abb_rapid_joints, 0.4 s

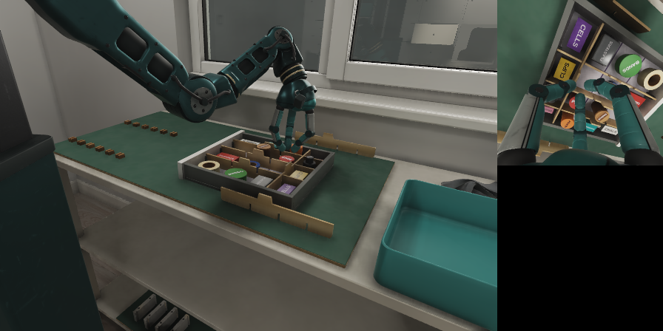R joints 41 40 77 -43 -109 -124, 389 -366 115, -14 9 -99, 47 89 1, 17, tips 0 -17 152, 14 8 152, -15 8 153. Torso joints 624. Base. Camera -342 -352 407, 89 10 -43, 12 -99 1
MoveAbsJ [40.9,39.6,77.0,-42.8,-108.8,-123.8], vmax, fine, tool0;
g_MoveTo 16.6;
Set_thumb [0.0,-16.5,152.0];
Set_index [14.3,8.3,152.3];
Set_middle [-14.5,8.4,152.5];
Set_torso [624.1];
Set_base [0.0,0.0,0.0];

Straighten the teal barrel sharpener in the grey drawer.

MoveAbsJ [39.9,40.3,75.7,-43.2,-108.6,-120.0], vmax, fine, tool0;
g_MoveTo 30.8;
Set_thumb [0.0,-25.5,152.0];
Set_index [22.3,13.3,152.3];
Set_middle [-22.5,12.4,152.5];
